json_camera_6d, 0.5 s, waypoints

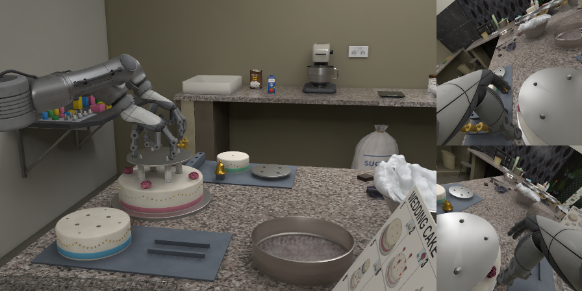R -181 21 1305, 4 92 39, 98 3 -17, 89, tips 10 -2 134, 25 104 136, 7 104 135, -11 44 71. L -176 -38 1520, 2 99 12, -99 3 -11, 89, tips 10 2 134, 26 -104 135, 7 -103 135, -11 -44 71. Base. Camera 547, -1 -96 -26
{"right": {"position": [-0.181, 0.021, 1.305], "rotation": [0.172, -0.387, 0.906, 0.984, 0.033, -0.172], "gripper": 0.089, "thumb": [0.010, -0.002, 0.134], "index": [0.025, 0.104, 0.136], "middle": [0.007, 0.104, 0.135], "ring": [-0.011, 0.044, 0.071]}, "left": {"position": [-0.176, -0.038, 1.520], "rotation": [0.110, 0.117, -0.987, -0.994, 0.032, -0.107], "gripper": 0.089, "thumb": [0.010, 0.002, 0.134], "index": [0.026, -0.104, 0.135], "middle": [0.007, -0.103, 0.135], "ring": [-0.011, -0.044, 0.071]}, "base": [0.000, 0.000, 0.000]}

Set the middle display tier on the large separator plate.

{"right": {"position": [-0.266, 0.090, 1.164], "rotation": [0.271, -0.405, 0.873, 0.962, 0.076, -0.263], "gripper": 0.089, "thumb": [0.011, -0.001, 0.134], "index": [0.025, 0.104, 0.136], "middle": [0.007, 0.104, 0.135], "ring": [-0.011, 0.044, 0.071]}, "left": {"position": [-0.246, -0.001, 1.338], "rotation": [0.002, 0.106, -0.994, -1.000, 0.000, -0.002], "gripper": 0.089, "thumb": [0.010, 0.001, 0.134], "index": [0.026, -0.104, 0.135], "middle": [0.007, -0.103, 0.135], "ring": [-0.011, -0.044, 0.070]}, "base": [0.000, 0.000, 0.000]}
